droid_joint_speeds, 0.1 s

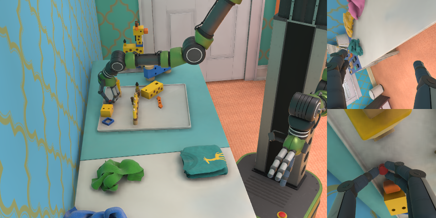R joints 54 23 66 -16 -51 -155, 411 -715 27, 0 0 -100, -29 96 0, 10, tips 0 -13 144, 12 14 146, -12 13 146. L joints 0 6 112 0 -109 0, 600 221 178, 75 0 -66, -66 0 -75, 126, tips 0 75 145, 12 -74 147, -12 -74 147. Torso joints 622. Base. Camera 1478 479 1029, -65 -52 -56, -61 79 -4

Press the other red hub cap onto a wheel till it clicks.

[-0.02, -0.17, 0.56, -0.14, -0.46, 0.22, 1.00, 0.000, 0.000, 0.000, 0.000, 0.000, 0.000, 0.000, 0.000, 0.000, 0.00, 0.00, 0.00, 0.00, 0.00, 0.00, 0.00, 0.000, 0.000, 0.000, 0.000, 0.000, 0.000, 0.000, 0.000, 0.000, 0.000, 0.000, 0.000, 0.00]
